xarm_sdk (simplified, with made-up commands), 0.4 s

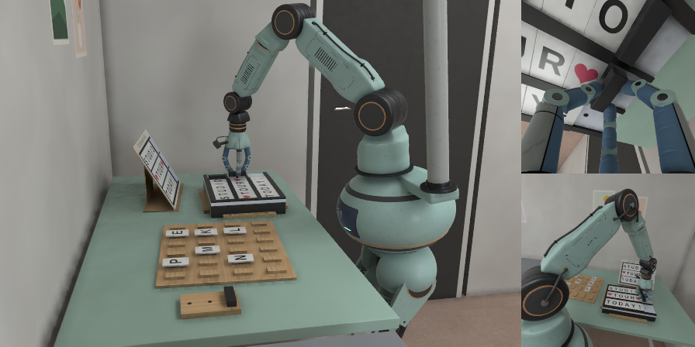R 319 -413 79, 0 -10 -99, -4 -99 10, 28, tips 0 -17 147, 19 15 149, -20 14 149. Base. Camera 612 1329 541, -20 -94 -26, -98 21 0
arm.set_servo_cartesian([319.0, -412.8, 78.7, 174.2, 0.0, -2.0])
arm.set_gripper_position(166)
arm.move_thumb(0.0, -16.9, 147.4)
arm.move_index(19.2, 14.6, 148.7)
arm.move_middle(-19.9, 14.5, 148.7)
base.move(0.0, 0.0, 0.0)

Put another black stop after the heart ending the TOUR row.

arm.set_servo_cartesian([319.0, -412.6, 69.9, 174.2, 0.0, -2.0])
arm.set_gripper_position(76)
arm.move_thumb(0.0, -7.1, 143.3)
arm.move_index(16.4, 8.8, 147.0)
arm.move_middle(-17.0, 9.1, 147.5)
base.move(-0.1, 0.1, 0.0)
